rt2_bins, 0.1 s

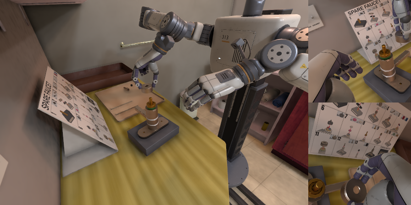R 557 -58 1073, 0 0 -100, 83 -55 0, 38, tips 14 21 124, 24 73 125, 6 74 125, -10 43 55, -22 42 51. L 476 129 1062, 16 -43 -89, -94 21 -27, 60, tips 15 -9 124, 21 -84 126, 4 -84 126, -12 -85 121, -28 -87 109. Base. Camera 781 407 1314, -40 -74 -54, -86 51 -6

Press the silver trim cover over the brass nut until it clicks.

0 132 142 128 129 126 130 194 128 128 128 128 128 128 128 128 128 128 128 128 128 128 128 128 128 128 128 128 128 95 128 128 128 128 128 128 128 128 128 128 128 128 128 128 128 128 128 128
